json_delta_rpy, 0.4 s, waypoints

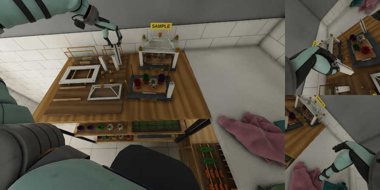R 427 -299 287, 0 0 -100, 98 20 0, 81, tips 13 -10 103, 18 89 104, 3 90 105. L 539 321 242, 0 0 -100, -68 74 0, 16, tips 13 -24 104, 20 -53 105, 6 -53 106. Base. Head 20 47. Camera 156 28 492, 50 23 -83, 34 -94 -6

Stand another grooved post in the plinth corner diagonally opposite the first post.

{"right": {"position": {"x": 0.1, "y": -0.3, "z": -0.2}, "rotation": {"roll": 0.1, "pitch": 0.0, "yaw": 0.0}, "thumb": {"thumb_x": 0.0, "thumb_y": 0.1, "thumb_z": 0.0}, "index": {"index_x": 0.0, "index_y": -0.1, "index_z": 0.0}}, "left": {"position": {"x": 17.2, "y": -49.6, "z": 27.7}, "rotation": {"roll": -0.2, "pitch": -0.3, "yaw": -24.8}, "grip": 0.02, "thumb": {"thumb_x": 1.0, "thumb_y": -5.9, "thumb_z": -0.7}, "index": {"index_x": -0.5, "index_y": 3.3, "index_z": -0.8}, "middle": {"middle_x": -0.2, "middle_y": 2.8, "middle_z": -0.9}}, "head": {"pan": -0.1, "tilt": 0.0}}
